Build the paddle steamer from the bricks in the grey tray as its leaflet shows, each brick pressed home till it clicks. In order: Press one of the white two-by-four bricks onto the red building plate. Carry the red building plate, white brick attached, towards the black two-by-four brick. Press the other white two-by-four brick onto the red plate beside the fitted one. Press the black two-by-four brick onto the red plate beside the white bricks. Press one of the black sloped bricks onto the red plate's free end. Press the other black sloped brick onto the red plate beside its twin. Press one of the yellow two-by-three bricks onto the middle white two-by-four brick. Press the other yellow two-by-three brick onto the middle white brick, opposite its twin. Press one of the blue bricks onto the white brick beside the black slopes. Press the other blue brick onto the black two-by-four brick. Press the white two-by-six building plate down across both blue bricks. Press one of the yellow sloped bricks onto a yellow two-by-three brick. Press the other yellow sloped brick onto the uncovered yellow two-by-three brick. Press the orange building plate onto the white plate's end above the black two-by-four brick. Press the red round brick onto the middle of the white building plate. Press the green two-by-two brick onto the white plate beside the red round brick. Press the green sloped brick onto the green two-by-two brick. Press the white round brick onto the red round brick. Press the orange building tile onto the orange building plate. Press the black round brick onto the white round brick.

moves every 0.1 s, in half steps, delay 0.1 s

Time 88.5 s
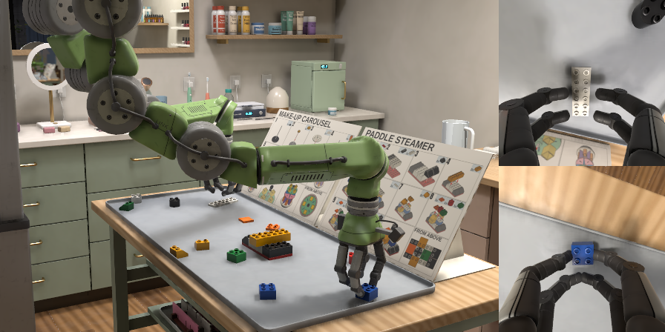C513 R553626541500600500432500427024t518481646i518522646m482504641r482494641e476558529 L479627708500600500429500571034t519525630i518475631m482475630r482525631e427557651

R466452551500506500500t500528486i500459478m500476485r500524485
R451446571500508500500t500528487m500477486r500524486
R441456587500510500500t500527487i500460479r500523486
R436472595500512500500
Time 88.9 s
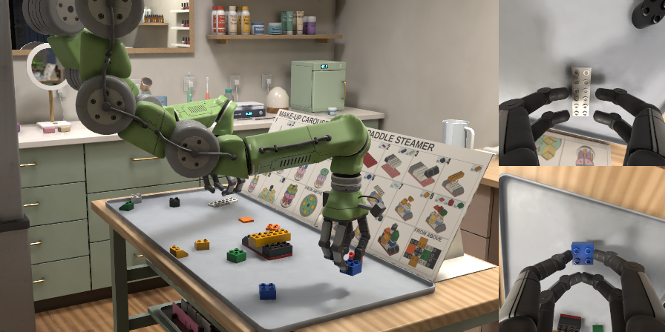C513 R544617555501600500428501430025t518481646i518522646m482504641r482494642e469558532 L479627708500600500429500571034t519525630i518475631m482475630r482525631e427557651

R434480599502512501500t500527488i500461480m500478487r500522487e471496525 Le503500503
R434480599501512503500t500526488m500479487
R432482600501512503500i500462481
R434484601502512501500m500479488r500521488
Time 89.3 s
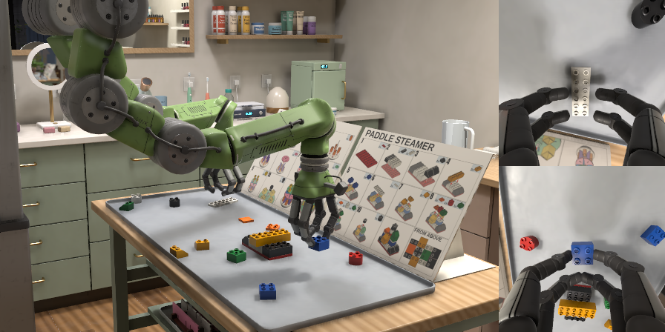C513 R530613576501600500422500437025t518481646i518522646m482504641r482494642e463558537 L479627708500600500429500571034t519525630i518475631m482475630r482525631e427558651

R434488599502510501500
R434492599502510501500t500525488i500463482m500480488
R434498599502512501500
R436504595501512503500
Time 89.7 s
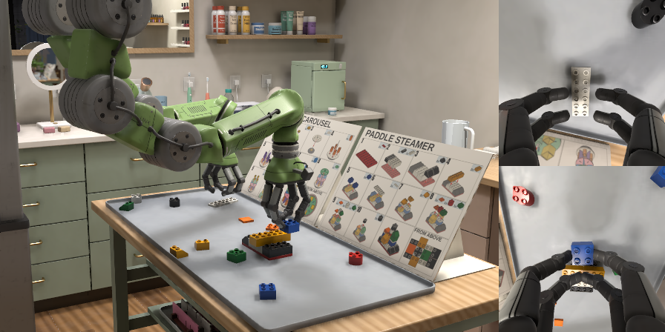C513 R517611595501600500418501443025t518481646i518522646m482504641r482494642e460558542 L479627708500600500429500571034t519525630i518475631m482475630r482525631e427558651

R443512583501510503500t500525489r500520489
R453520568502508501500
R467520547503506499500
R480514529502504501500
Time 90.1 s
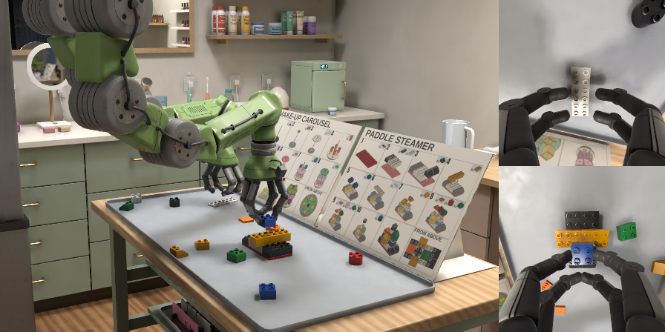C513 R506615613501600500414500449025t518481646i518522646m482504641r482494642e459559551 L479627708500600500429500571034t519525630i518475631m482475630r482525631e427558651

R491506512i500464483m500481489
Rt500524489i500465483r500519489
R499498497m500482489
hold
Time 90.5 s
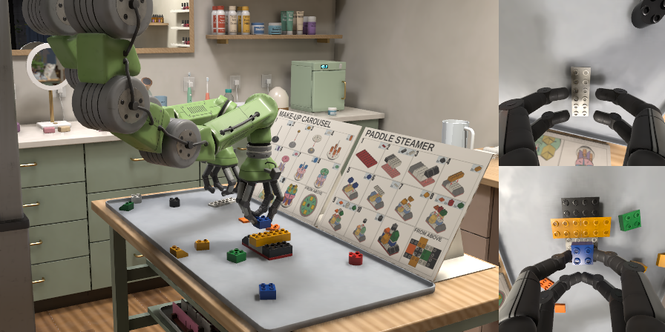C513 R504616615500600500413500450025t518481646i518522646m482504642r482494642e459559552 L479627708500600500429500571034t519525630i518475631m482475630r482525631e427558651

hold
R501502498
R503508497
R501514496
R500518496
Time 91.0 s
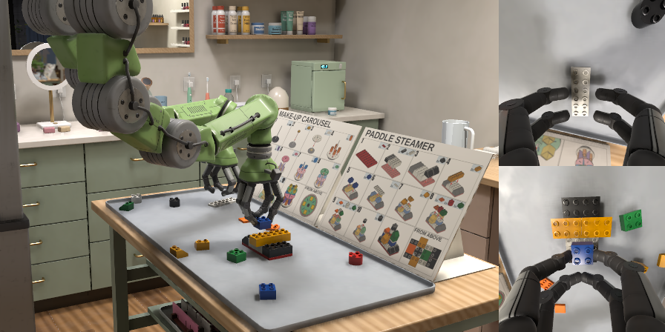C513 R505617615500600500413500450025t518481646i518522646m482504642r482494642e459559552 L479627708500600500429500571034t519525630i518475631m482475630r482525631e427558651

R500518496
R501512496
R500508494
R500508494
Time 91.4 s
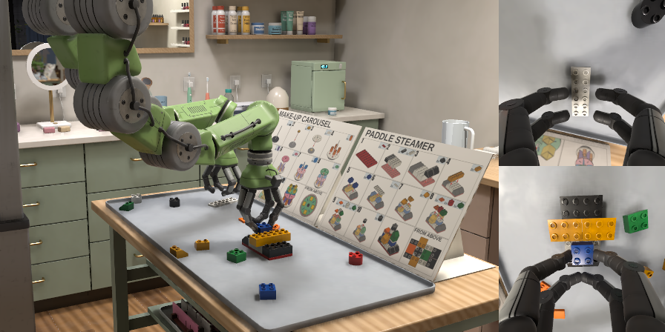C513 R505620615500600500413500450025t518481646i518522646m482504642r482494642e459560552 L479627708500600500429500571034t519525630i518475631m482475630r482525631e427558651

R500508496
R501506496
hold
hold
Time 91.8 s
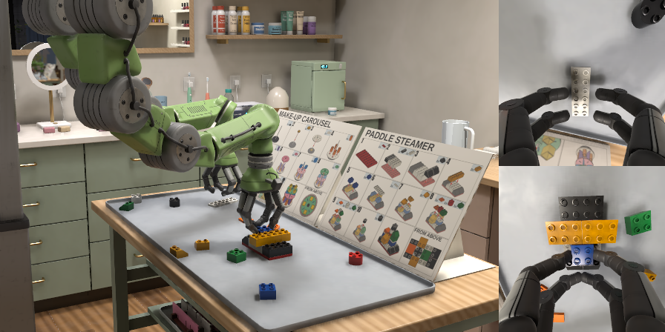C513 R505622614500600500413500450025t518481646i518522646m482504642r482494642e459561552 L479627708500600500429500571034t519525630i518475631m482475630r482525631e427558651

R499500497501502498500
hold
R501502498
R501506498
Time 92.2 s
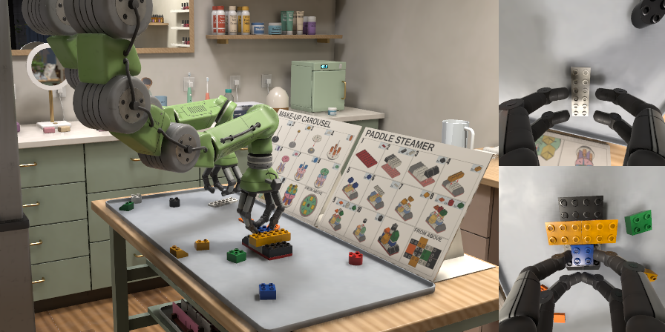C513 R505622614501600500413501451025t518481646i518522646m482504642r482494642e459561552 L479627708500600500429500571034t519525630i518475631m482475630r482525631e427558651

R499512497
R499516497
R501518496
R501516496t500524489i500464482m500481488r500520488
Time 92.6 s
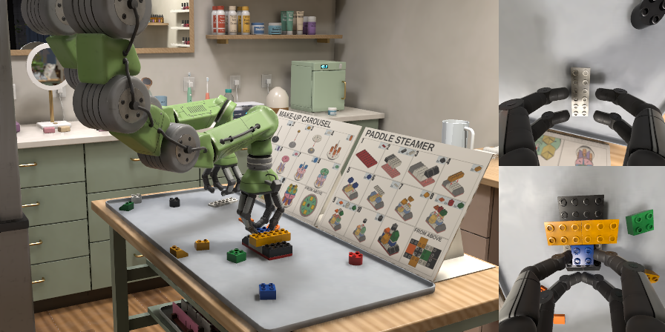C513 R505623614501600500413501451025t518481646i518522646m482504642r482494642e459561552 L479627708500600500429500571034t519525630i518475631m482475630r482525631e427557651

hold
Rt500525489i500461481m500479487r500522487
R500510496t500526488i500460480m500477486r500524485
R500504496t500527487i500459479m500477485
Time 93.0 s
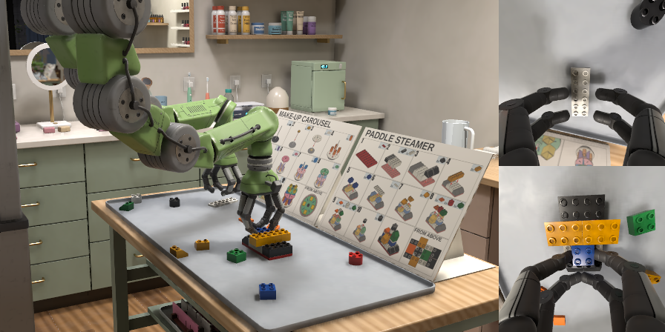C513 R505623614501600500413501451025t518482645i518523646m482504641r482494642e459561552 L479627708500600500429500571034t519525630i518475631m482475630r482525631e427557651

R499504497
hold
hold
R499502497t500521491i500468487m500482490r500518490
Rt500507498i500488497m500494497r500507497
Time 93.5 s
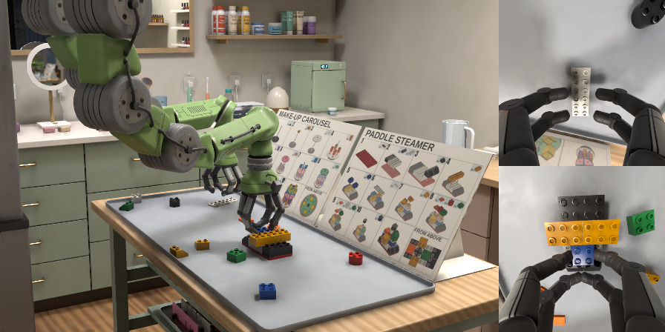C513 R505623614501600500413501451025t518482646i518523646m482504642r482494642e459561552 L479627708500600500429500571034t519525630i518475631m482475630r482525631e427558651

R499502497t500499500i500500501m500501500r500499500
R499500497t500499500i500501500m500501500
R499494497t500499500i500501500m500501500r500499500
R499486497t500498500i500501500m500501500r500498500
R499474497t500494500i500505500m500508501r500492501
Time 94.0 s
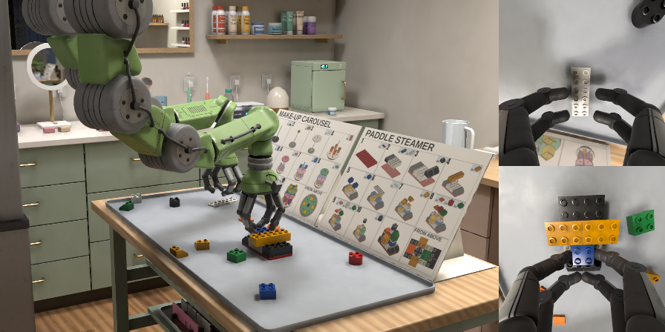C513 R505622615501600500413501451030t518479646i518526647m482507642r482492643e459561552 L479627708500600500429500571034t519525630i518475631m482475630r482525631e427558651

R498466493500502500500t500491500i500509500m500518503r500484503
R501466481500514500500t500494500i500507499m500518503r500483503
R503472463500528500500i500502500m500514503
R505476436499546502500i500498500m500508502r500493502
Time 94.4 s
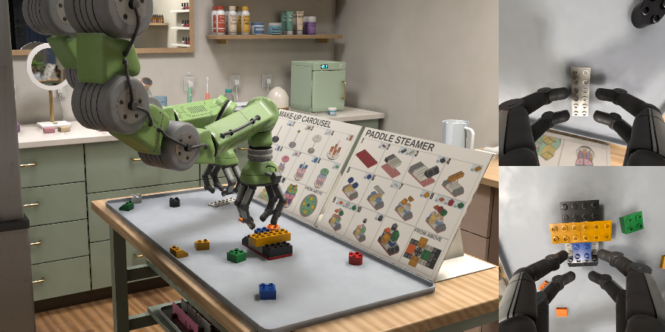C513 R506617613501600500411501454045t518472646i518532647m482520645r482479645e459560551 L479627708500600500429500571034t519525630i518475631m482475630r482525631e427558651

R507476415499564502500i500496500r500496501
R509480397500578500500i500497500
R511488387500586500500t500499501m500502500
R511498382499590502500m500501500
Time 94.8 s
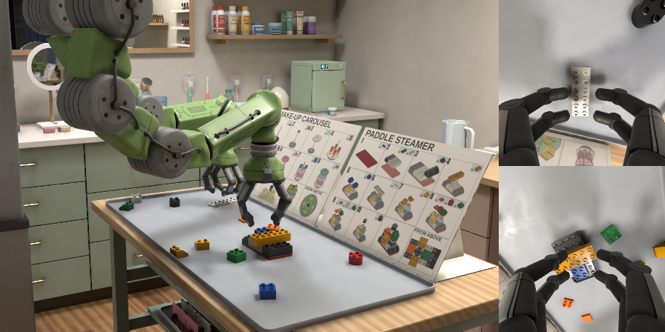C513 R508612594501600501400501504042t518471646i518530646m482528647r482471647e453563537 L479627708500600500429500571034t519525630i518475631m482475630r482525631e427558651

R511506380497592501500
R511514380497592501500
R509522381497592501500
R511526380497592501500
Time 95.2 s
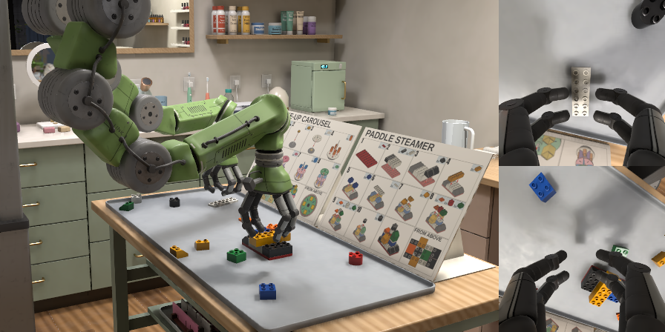C513 R510613569500600501424500565043t518470647i518529646m482529647r482471647e445567527 L479627708500600500429500571034t519525630i518475631m482475630r482525631e427557651

R511528382498590499500
R509526397498580499500
R507522415498566499500
R506516440498546499500
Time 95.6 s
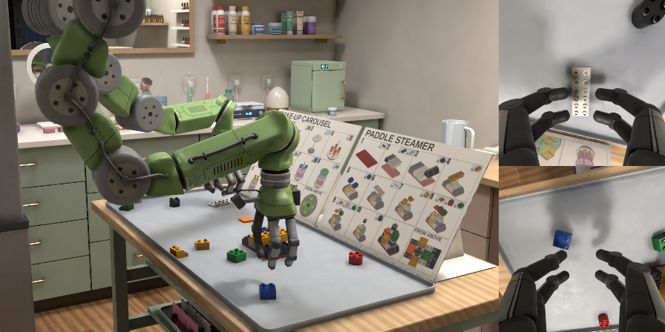C513 R512618546500600501476499597043t518470647i518529646m482529647r482471647e439570524 L479627708500600500429500571034t519525630i518475631m482475630r482525631e427557651

R502510460497530501500
R501506481497514501500
R500502494
hold
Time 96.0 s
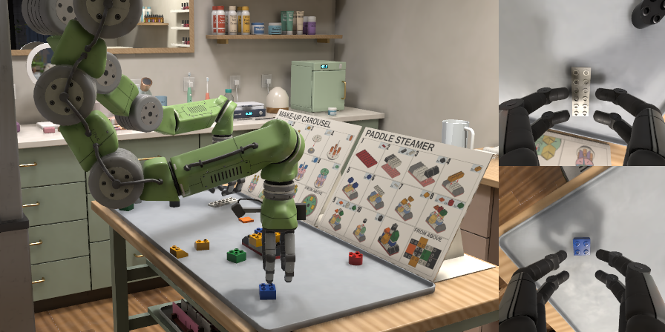C513 R513620539500600500495500600043t518470647i518529646m482529647r482471647e439570523 L479627708500600500429500571034t519525630i518475631m482475630r482525631e427557651

hold
R496510499
R496522500
R496530500
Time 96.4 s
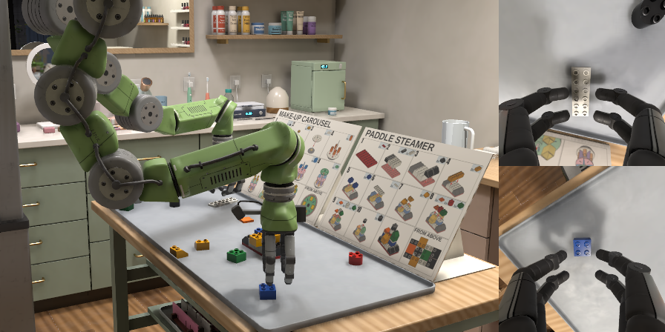C513 R513623539500600499494501600043t518470647i518529646m482529647r482471647e438571523 L479627708500600500429500571034t519525630i518475631m482475630r482525631e427557651

R498532499
R501524498
R499516497
hold
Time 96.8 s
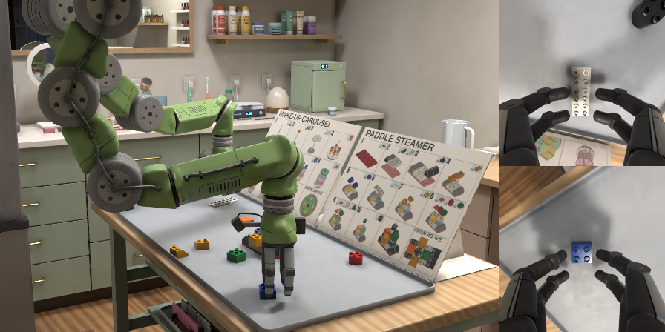C513 R513628539499600499494501600043t518470647i518529646m482529647r482471647e438572523 L479627708500600500429500571034t519525630i518475631m482475630r482525631e427557651

R498502499
hold
hold
Rt500504500i500497500m500497500r500503500
R500502500t500509500i500492500m500492500r500508500
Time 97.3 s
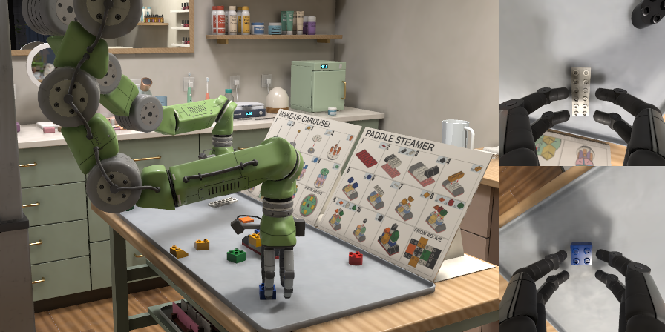C513 R513629540500600499494501600041t518471647i518529646m482528647r482472647e438572523 L479627708500600500429500571034t519525630i518475631m482475630r482525631e427557651

Rt500513500i500488500m500488500r500512500
Rt500504499i500495499m500495499r500505499
R499498497t500515494i500479492m500479492r500521492
Rt500528486i500462479m500465480r500535480
